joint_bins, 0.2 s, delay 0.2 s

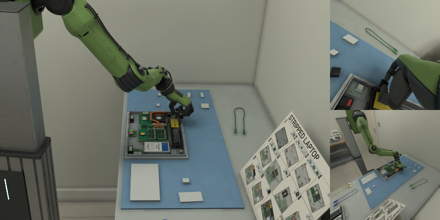R joints -4 39 71 -69 93, 344 -566 41, -2 -3 -100, -2 -100 3, 5, tips 18 32 106, 18 60 108, 6 44 64, -10 42 58. Torso joints 868. Base. Camera -1247 -593 978, 87 5 -49, 8 -100 4

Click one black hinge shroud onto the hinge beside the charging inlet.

132 125 130 135 117 0 128 128 128 128 128 128 128 128 128 128 128 128 128 128 128 128
